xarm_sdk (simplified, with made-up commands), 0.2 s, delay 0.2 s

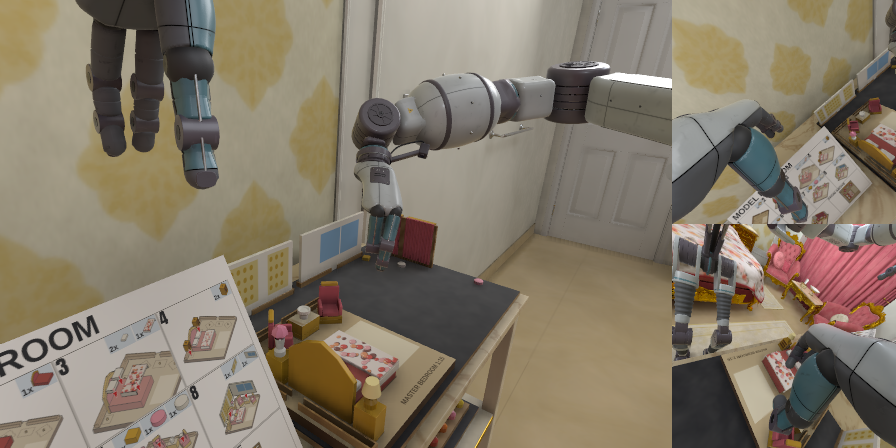R 593 45 982, -3 6 -100, -73 68 7, 34, tips 23 21 139, 23 97 146, 9 54 93. L 464 452 1229, 0 0 -100, -100 0 0, 119, tips 22 14 152, 30 -130 154, 6 -130 154. Base. Camera 130 564 1287, 70 -63 -34, -65 -76 5
right.set_servo_cartesian([592.8, 44.7, 982.3, 176.2, 1.3, -132.8])
right.set_gripper_position(243)
right.move_thumb(23.5, 21.3, 138.7)
right.move_index(22.5, 97.2, 145.6)
right.move_middle(8.6, 54.1, 92.8)
left.set_servo_cartesian([463.5, 451.7, 1228.9, -179.7, -0.2, -90.0])
left.set_gripper_position(850)
left.move_thumb(21.5, 13.7, 151.9)
left.move_index(29.9, -129.7, 153.6)
left.move_middle(5.8, -130.2, 154.5)
base.move(0.0, 0.0, 0.0)

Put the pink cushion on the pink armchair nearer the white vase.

right.set_servo_cartesian([594.1, -34.6, 963.1, 176.3, 0.8, -130.8])
right.set_gripper_position(153)
right.move_thumb(23.5, 27.3, 133.5)
right.move_index(24.6, 88.3, 135.6)
right.move_middle(8.5, 54.8, 92.2)
left.set_servo_cartesian([463.7, 451.8, 1228.2, -179.9, -0.2, -90.0])
base.move(0.0, -0.1, 0.0)
